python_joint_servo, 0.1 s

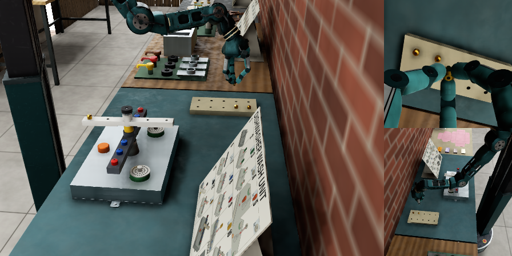R joints 3 26 71 -23 -63 -146, 588 -70 956, 1 -4 -100, -84 55 -3, 8, tips 0 -12 152, 11 7 151, -11 6 152. Torso joints 840. Base. Camera 85 -1323 1504, 23 84 -49, 96 -26 0
arm.servo_j([0.051, 0.461, 1.243, -0.409, -1.096, -2.550])
arm.gripper.move(0.008)
arm.move_thumb(0.000, -0.012, 0.152)
arm.move_index(0.011, 0.007, 0.151)
arm.move_middle(-0.011, 0.006, 0.152)
torso.move(0.840)
base.move(0.000, 0.000, 0.000)

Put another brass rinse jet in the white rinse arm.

arm.servo_j([0.146, 0.447, 1.426, -0.379, -1.263, -2.617])
arm.gripper.move(0.000)
arm.move_thumb(0.000, 0.001, 0.146)
arm.move_index(-0.004, -0.002, 0.142)
arm.move_middle(0.004, -0.002, 0.143)
